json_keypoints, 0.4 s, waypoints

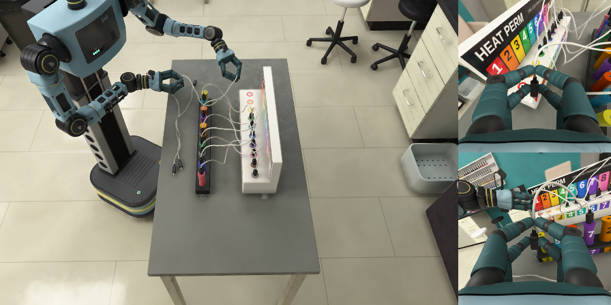R 339 157 187, 84 55 -3, 51 -80 -31, 0, tips 19 -8 129, 19 8 130, -19 12 131, -19 -13 131. L 537 304 187, 78 -46 -43, -57 -80 -17, 0, tips 19 7 128, 19 -7 128, -19 -12 131, -19 12 131. Base. Camera 1104 -764 1306, -28 50 -82, 87 49 0
{"right": {"points": [238.3, 91.8, 191.4, 333.7, 165.3, 190.6, 344.0, 149.2, 184.4], "thumb": [18.5, -7.8, 129.4], "index": [18.6, 7.7, 129.6], "middle": [-18.6, 11.7, 130.5], "ring": [-18.6, -13.1, 130.8]}, "left": {"points": [443.7, 358.3, 239.5, 531.2, 295.5, 185.7, 542.6, 311.6, 189.2], "thumb": [18.7, 6.9, 128.2], "index": [18.6, -7.1, 128.3], "middle": [-18.6, -12.4, 130.6], "ring": [-18.6, 11.9, 131.2]}, "base": [0.0, 0.0, 0.000]}

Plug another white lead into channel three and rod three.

{"right": {"points": [283.2, 136.5, 177.7, 381.6, 205.9, 174.7, 391.6, 188.7, 172.5], "thumb": [18.6, 6.9, 122.1], "index": [18.6, -14.4, 116.6], "middle": [-18.6, -14.3, 116.1], "ring": [-18.6, 14.3, 116.3]}, "left": {"points": [514.0, 322.8, 175.7, 610.1, 252.5, 157.5, 620.6, 269.5, 158.2], "thumb": [18.9, -10.8, 118.4], "index": [18.6, 20.0, 110.5], "middle": [-18.6, 21.6, 108.6], "ring": [-18.6, -24.2, 107.2]}, "base": [-0.1, 0.0, 0.000]}
